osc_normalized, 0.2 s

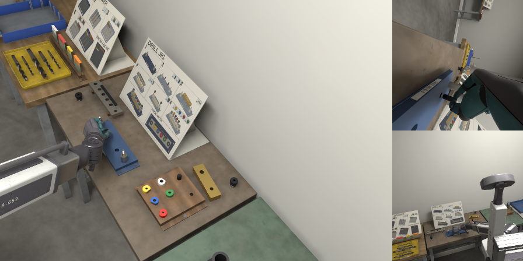R 548 447 58, 75 43 -51, -49 87 2, 0, tips 16 35 122, 17 57 121, 7 32 70, -8 29 64, -17 31 56. Base. Camera 361 -523 1093, 36 59 -72, 89 -44 9

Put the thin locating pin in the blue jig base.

[0.002, 0.001, -0.005, -0.009, -0.003, 0.008, 1.00, 0.000, 0.000, 0.000, 0.000, 0.000, 0.000, 0.000, 0.000, 0.000, 0.000, 0.000, 0.000, 0.000, 0.000, 0.000, 0.000, 0.000, 0.000]
